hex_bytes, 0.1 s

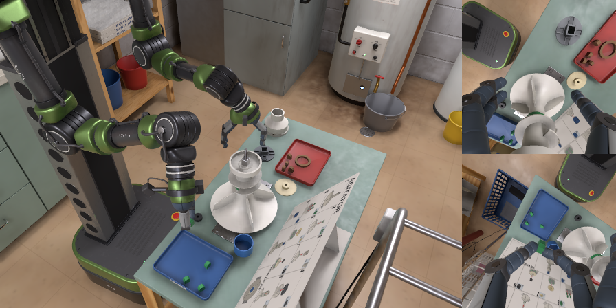R -105 719 490, 0 100 0, -9 0 100, 50, tips 0 -11 145, 12 103 128, -12 11 145. L 39 799 841, -1 100 0, 100 1 -2, 102, tips 0 60 145, 12 -59 147, -12 -59 147. Base. Camera 1722, 0 71 70, 100 0 0

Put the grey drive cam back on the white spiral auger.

800800800800800800B7C8008008008008008008008008008E289C8D38008008002EE800800800800800800800800800800800800
